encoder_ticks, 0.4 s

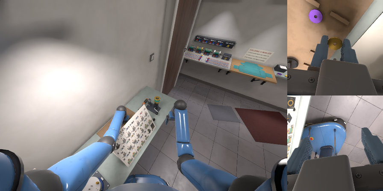R joints 1 14 101 0 -115 -1, 508 -224 233, 0 0 -100, 0 -100 0, 94. L joints -3 27 51 0 -78 -12, 581 194 68, 0 0 -100, -25 -97 0, 27. Torso joints 835. Base. Camera 111 2 962, 69 1 -72, 2 -100 0
2061,2208,3196,2048,740,2035,94,2019,2354,2632,2046,1161,1913,27,835,0,0,2048

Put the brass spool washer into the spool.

2061,2208,3196,2048,740,2035,94,1994,2392,2770,2047,982,1959,20,835,0,0,2048
